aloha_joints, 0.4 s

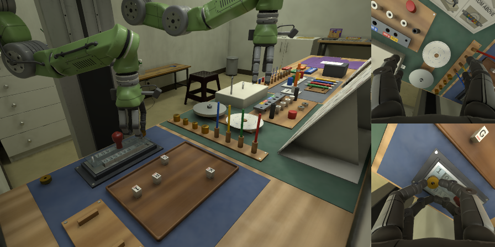R joints -37 -38 54 89 132 131 -148, 306 -29 862, 0 0 -100, 73 -68 0, 19, tips 18 -17 146, 18 18 146, -18 6 142, -18 -5 142. L joints 23 -15 80 48 118 150 -140, 466 364 996, 0 0 -100, 57 -82 0, 126, tips 18 74 147, 18 -74 147, -18 -74 147, -18 74 147. Torso joints 772. Base. Camera 842 -270 1172, -69 57 -45, 65 76 -3
[0.407, -0.260, 1.398, 0.846, 2.059, 2.621, -2.448, 1.00, 0.018, 0.074, 0.147, 0.018, -0.074, 0.147, -0.018, -0.074, 0.147, -0.018, 0.074, 0.147, -0.644, -0.666, 0.938, 1.546, 2.303, 2.293, -2.583, 0.15, 0.018, -0.017, 0.146, 0.018, 0.018, 0.146, -0.018, 0.006, 0.142, -0.018, -0.005, 0.142, 0.772, 0.000, 0.000, 0.000]

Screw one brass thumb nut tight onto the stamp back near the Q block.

[0.407, -0.260, 1.398, 0.846, 2.059, 2.621, -2.448, 1.00, 0.018, 0.074, 0.147, 0.018, -0.074, 0.147, -0.018, -0.074, 0.147, -0.018, 0.074, 0.147, -0.689, -0.572, 0.800, 1.633, 2.261, 2.360, -1.730, 0.02, 0.018, 0.006, 0.135, 0.018, -0.015, 0.130, -0.018, -0.012, 0.131, -0.018, 0.013, 0.131, 0.772, 0.000, 0.000, 0.000]
